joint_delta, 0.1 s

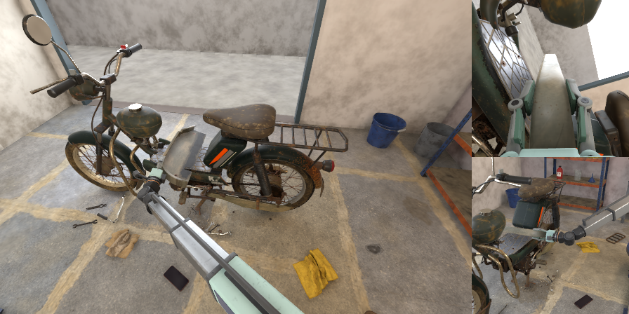R joints -45 72 214 214 71 47 44, 870 610 579, 100 3 1, 0 -31 95, 44. Torso joints 359. Base. Head 3 41. Camera 40 175 1357, 75 4 -66, 5 -100 0

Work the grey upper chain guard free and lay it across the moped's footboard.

R504481525525470527434491 B500500500
